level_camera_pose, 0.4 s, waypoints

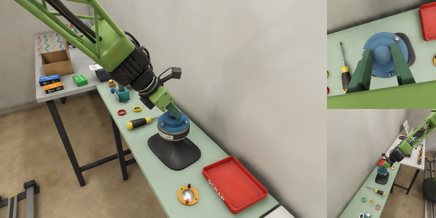R 30 377 527, 51 81 27, 46 0 -89, 34. Base. Camera 530, -1 57 82, 100 2 0
R507594382551581527546500411034 B500500500

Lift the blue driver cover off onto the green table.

R507593382551581527546500411000
